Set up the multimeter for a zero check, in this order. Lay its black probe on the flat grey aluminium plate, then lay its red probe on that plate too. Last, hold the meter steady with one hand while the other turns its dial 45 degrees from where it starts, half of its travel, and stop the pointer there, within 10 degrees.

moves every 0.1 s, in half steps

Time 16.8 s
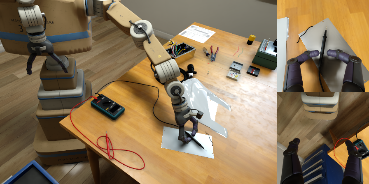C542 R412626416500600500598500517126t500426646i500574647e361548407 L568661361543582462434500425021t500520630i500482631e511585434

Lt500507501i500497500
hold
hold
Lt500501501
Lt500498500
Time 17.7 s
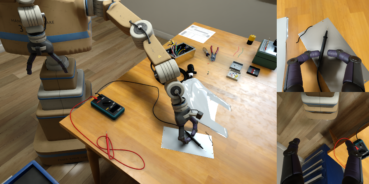C542 R412626416500600500598500517126t500426646i500574647e361548407 L568661361543582462434500425014t500518628i500487628e511585434

Li500494503
hold
hold
Lt500501501
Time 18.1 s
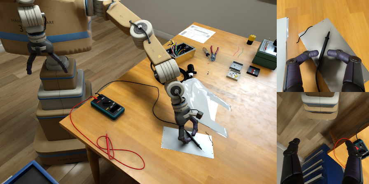C542 R412626416500600500598500517126t500426646i500574647e361548407 L568661361543582462434500425020t500519630i500482630e511585434

Lt500501501
Lt500501501
hold
L495494504
L491478504
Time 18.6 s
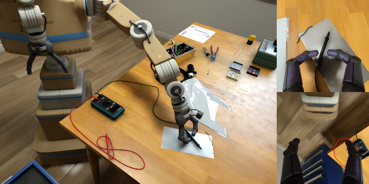C542 R412626416500600500598500517126t500426646i500574647e361548407 L568661361543582462434500425022t500519630i500481631e511585434

L485456503503502499500t500501500
L468432501504506502500
L450420500505510503500
L429424496509514505500
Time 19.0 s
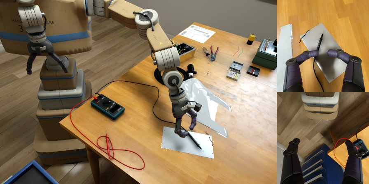C542 R412626416500600500598500517126t500426646i500574647e361548407 L561648360540584462430501428022t500520630i500481631e515575437

L413438493511518506500t500499500
L401456489512520507500
L397472489514522508500
L392484489516522509500
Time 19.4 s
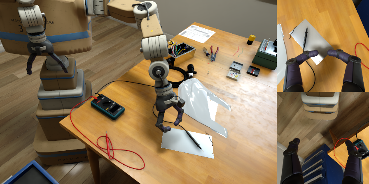C542 R412626416500600500598500517126t500426646i500574647e361548407 L541640358531588465420504440021t500519630i500481631e513567436

L390492488513522509500
L390496488513522509500
L390498488513524509500
L392500489514524508500
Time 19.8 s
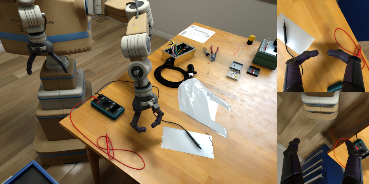C542 R412626416500600500598500517126t500426646i500574647e361548407 L521640355521592468412504452021t500519630i500481631e506565430

L393504487514522508500
L395514488514522508500
L399524488511522508500
L407538491510520507500
